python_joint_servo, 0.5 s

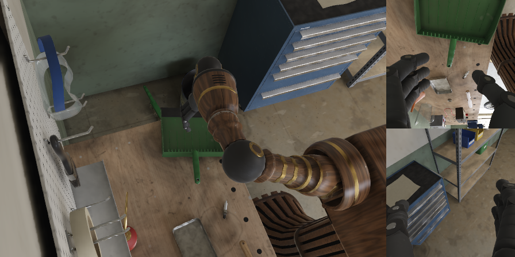R joints 49 113 127 -103 98 -24, 371 -545 1438, 61 -62 -50, -73 -69 -3, 126, tips 0 -75 145, 23 74 147, 0 74 147, -23 74 147. L joints -12 123 108 -60 84 -87, 400 486 1116, -26 5 -96, -22 -98 1, 65, tips 0 42 145, 23 -40 146, 0 -40 146, -23 -40 146. Torso joints 752. Camera -54 864 2229, 35 -28 -89, -35 -92 15
right.servo_j([0.852, 1.978, 2.214, -1.798, 1.708, -0.426])
right.gripper.move(0.126)
right.move_thumb(0.000, -0.075, 0.145)
right.move_index(0.023, 0.074, 0.147)
right.move_middle(0.000, 0.074, 0.147)
right.move_ring(-0.023, 0.074, 0.147)
left.servo_j([-0.205, 2.149, 1.882, -1.050, 1.471, -1.519])
left.gripper.move(0.065)
left.move_thumb(0.000, 0.042, 0.145)
left.move_index(0.023, -0.040, 0.146)
left.move_middle(0.000, -0.040, 0.146)
left.move_ring(-0.023, -0.040, 0.146)
torso.move(0.752)

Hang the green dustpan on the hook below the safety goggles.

right.servo_j([0.855, 1.973, 2.214, -1.801, 1.713, -0.428])
left.servo_j([-0.625, 2.276, 1.821, -0.975, 1.323, -1.634])
left.move_index(0.023, -0.040, 0.147)
left.move_middle(0.000, -0.040, 0.147)
left.move_ring(-0.023, -0.040, 0.147)
